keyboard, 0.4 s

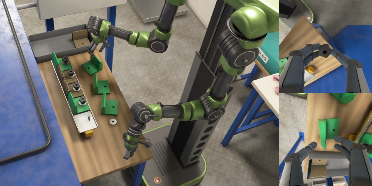R -88 1482 1432, -18 98 -6, -72 -17 -67, 45, tips 0 -32 145, 12 31 147, -12 31 147. L 112 1420 763, 1 100 0, -38 0 -92, 25, tips 0 21 144, 12 -21 146, -12 -21 146. Base. Camera 2438, 9 79 61, 99 -11 0

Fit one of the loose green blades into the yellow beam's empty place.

R> a2 f54 s1 k1 e2 l4 x1 L> x15
